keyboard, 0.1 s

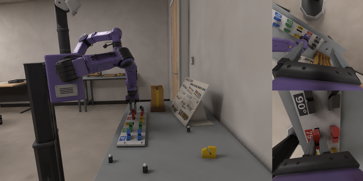R -40 403 1296, 0 100 0, 100 0 -7, 18. L -132 64 1365, 0 100 0, -28 0 96, 94. Base. Camera 472, -1 19 98, 100 5 0

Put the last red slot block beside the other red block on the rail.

R> d1 f4 x18
